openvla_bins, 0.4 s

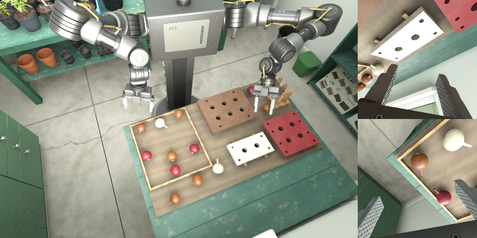R -188 -56 1003, -14 62 77, 99 14 6, 106. L 400 -39 1014, -3 96 29, 83 19 -53, 58. Base. Camera 1068, 0 -48 -88

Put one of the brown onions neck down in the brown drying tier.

128 136 143 117 121 132 160 128 128 128 128 128 128 134 128 128 128
